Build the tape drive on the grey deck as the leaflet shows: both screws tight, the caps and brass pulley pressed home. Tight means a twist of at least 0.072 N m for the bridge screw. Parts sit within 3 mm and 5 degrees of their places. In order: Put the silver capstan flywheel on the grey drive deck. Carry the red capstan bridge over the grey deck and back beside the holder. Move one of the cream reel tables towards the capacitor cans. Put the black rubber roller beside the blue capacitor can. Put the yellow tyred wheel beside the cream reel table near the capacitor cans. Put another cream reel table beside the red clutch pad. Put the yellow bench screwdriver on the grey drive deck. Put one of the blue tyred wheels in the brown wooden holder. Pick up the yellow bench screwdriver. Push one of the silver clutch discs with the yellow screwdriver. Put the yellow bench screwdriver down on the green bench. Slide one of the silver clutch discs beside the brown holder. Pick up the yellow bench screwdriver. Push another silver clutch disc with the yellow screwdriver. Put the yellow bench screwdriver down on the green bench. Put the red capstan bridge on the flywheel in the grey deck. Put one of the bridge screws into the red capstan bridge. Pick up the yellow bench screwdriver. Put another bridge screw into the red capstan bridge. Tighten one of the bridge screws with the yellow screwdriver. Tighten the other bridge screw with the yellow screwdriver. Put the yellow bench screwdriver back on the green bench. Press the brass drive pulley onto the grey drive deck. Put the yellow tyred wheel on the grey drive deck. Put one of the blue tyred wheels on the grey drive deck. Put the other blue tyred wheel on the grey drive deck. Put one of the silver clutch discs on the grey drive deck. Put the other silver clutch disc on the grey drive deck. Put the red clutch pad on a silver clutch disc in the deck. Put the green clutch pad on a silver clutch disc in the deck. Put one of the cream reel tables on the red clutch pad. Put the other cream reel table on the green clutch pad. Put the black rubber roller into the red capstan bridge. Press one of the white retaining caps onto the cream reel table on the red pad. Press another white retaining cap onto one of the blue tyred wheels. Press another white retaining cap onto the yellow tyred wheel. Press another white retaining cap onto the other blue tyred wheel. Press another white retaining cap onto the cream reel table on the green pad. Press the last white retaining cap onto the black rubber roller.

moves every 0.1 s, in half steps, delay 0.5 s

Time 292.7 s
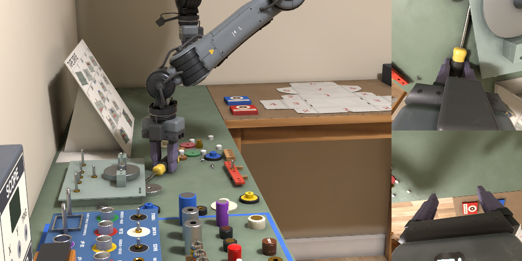C515 R493590756499600497486502599094e495490832 L478631625500600501407500537033e551524637

L512498498500500500500
L509496514
L510490526
L508468516
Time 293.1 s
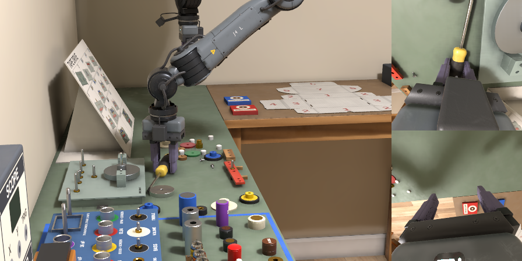C515 R493590756499600497486503599094e495490832 L480631623500600500402500522033e551524641

L511448489
L525448454e531486508
L542458429e527488509
L551466414e518492513
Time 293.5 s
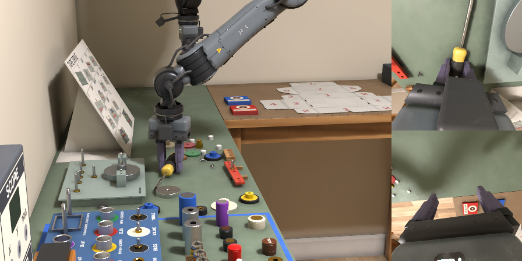C515 R493590756499600497486503599094e495490832 L483630625500600500402500522033e555523642

L551470414
L550470417
L547472420
L539476434
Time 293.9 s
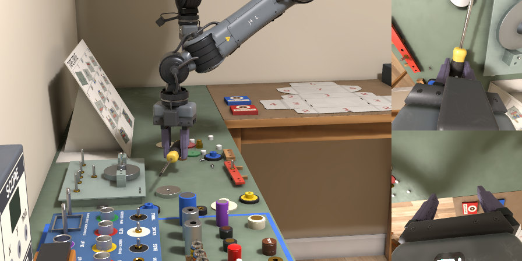C515 R493590756499600497486503599094e495490832 L489619617500600500402500522033e562520644

L530482448
L521488464
L513492478
L505496490
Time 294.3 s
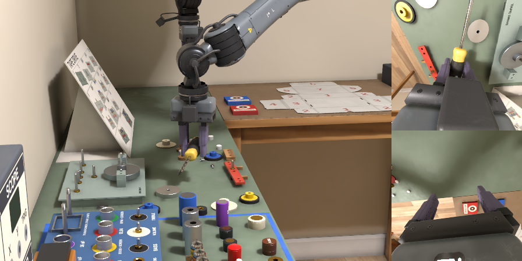C515 R493590756499600497486503599094e495490832 L500613598500600500402500522033e562520647

hold
hold
hold
hold
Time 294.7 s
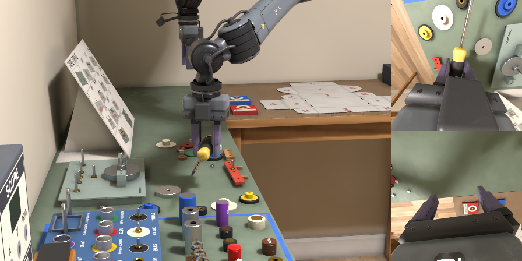C515 R493590756499600497486503599094e495490832 L505610590500600501402500522033e559521647

L500480513498504501500
L501466530498510501500
L499484560500520500500e539480517
L496506587500528500500
L499516599500532500500
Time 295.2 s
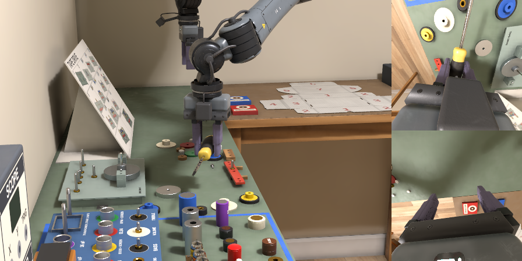C515 R493590756499600497486502599094e495490832 L505610589500600500402500522033e559521646

L496518604502532499500
L496518602500532500500
L498518601501532502500
L498518603503532501500
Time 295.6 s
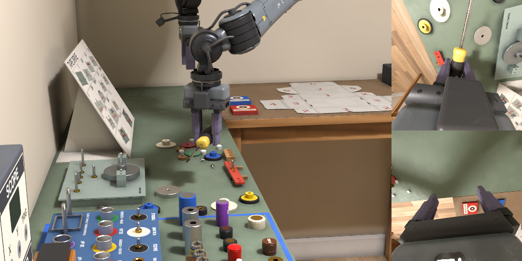C515 R493590756499600497486502599094e495490832 L504606599500600500405500533033e563519650

L496518602502532499500e505494438
L496518602500532500500e491502435
L498516601500532500500
L499516605502532499500
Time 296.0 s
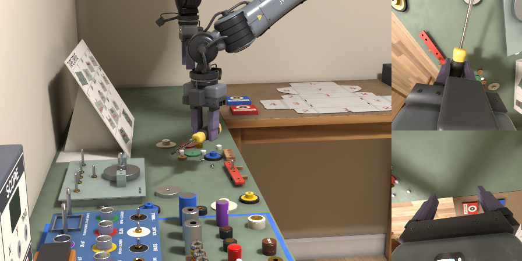C515 R493590756499600497486503599094e495490832 L504611624500600500418501558032e579509642

L496518604500534500500
L498518601500534500500
L498516601502532499500
L499516605502532499500
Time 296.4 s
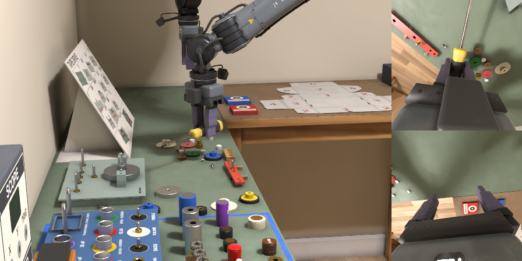C515 R493590756499600497486503599094e495490832 L504614644500600500433501574032e579509632

L498516603500532500500
L498516601500532500500
L497516599502532499500
L498516597502530499500
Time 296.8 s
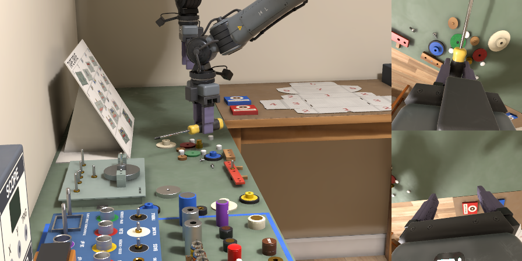C515 R493590756499600497486502599094e495490832 L503618667501600500454501589032e568515625

L499516588500528500500
L498520567500520500500
L497526544502514499500
L500526522
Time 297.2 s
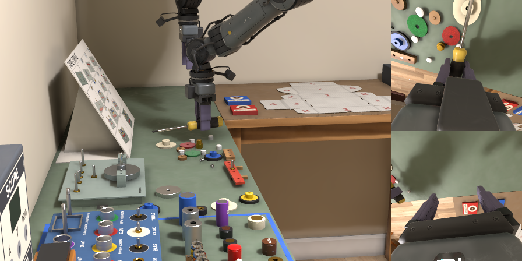C515 R493590756499600497486502599094e495490832 L503623692501600500480501598032e552523632

L500520506
L503514501
L500510500
L500506500
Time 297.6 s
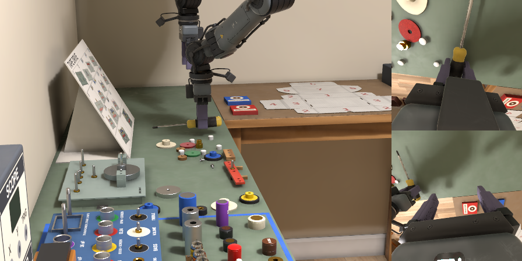C515 R493590756499600497486502599094e495490832 L503627707501600499495501600032e544526641

hold
L499502498
hold
hold
